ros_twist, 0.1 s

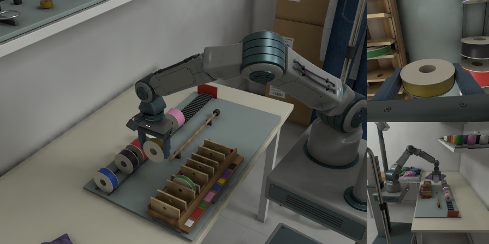R 505 321 145, 0 1 -100, 99 10 0, 79. Base. Camera -145 1001 897, 51 -65 -57, -79 -61 -2

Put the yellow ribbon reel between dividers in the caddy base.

twist: {linear: {x: -0.164, y: -0.168, z: 0.006}, angular: {x: 0.00, y: 0.00, z: 0.00}}
gripper: {position: 0.070}
cmd_vel: {linear: {x: 0.000, y: 0.000}, angular: {z: 0.00}}
